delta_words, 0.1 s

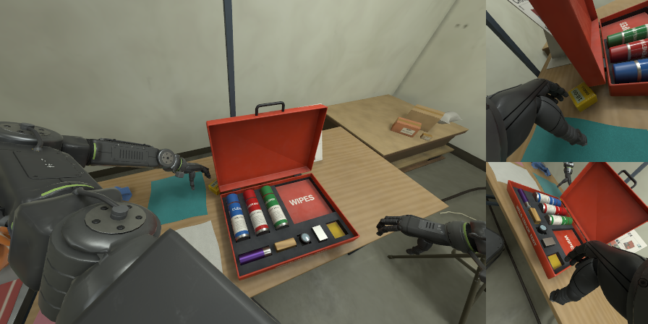R 430 484 159, 0 100 0, -70 0 71, 60, tips 13 3 105, 18 75 106, 3 76 105, -11 76 102, -23 77 91. L -185 571 434, 16 97 -20, -64 -5 -76, 74, tips 13 5 105, 18 -82 105, 3 -83 105, -10 -83 102, -24 -83 88. Base. Head 35 46. Camera 645, 0 72 70, 100 0 0

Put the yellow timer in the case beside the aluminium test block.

R right 0 open 1t500500500i499500500m501500500r500500500l500500500 L right 42 down 13 away 20 ccw 2 open 1t500500500i500500500m500499500r500500500l501500501 B500500500
